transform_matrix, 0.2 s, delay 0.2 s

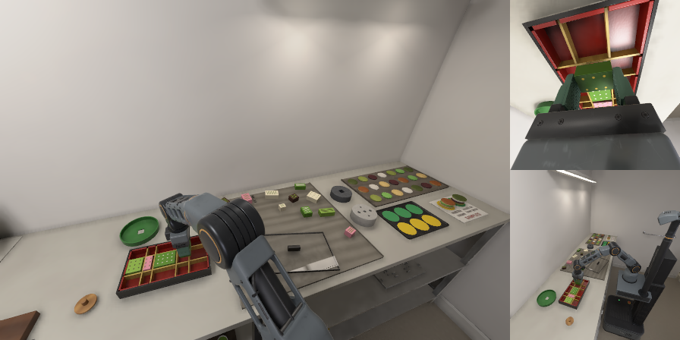R 550 241 86, 0 1 -100, -100 5 0, 54. Base. Head -18 31. Camera 26 139 691, 81 -27 -51, -31 -95 0
matrix: -0.049 -0.999 0.001 0.550 -0.999 0.049 0.009 0.241 -0.009 0.000 -1.000 0.086; gripper: 0.054
base: 0.000 0.000 0.000
head: -0.318 0.540

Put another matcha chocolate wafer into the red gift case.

matrix: -0.041 -0.999 0.000 0.555 -0.999 0.041 0.007 0.258 -0.007 0.000 -1.000 0.074; gripper: 0.052
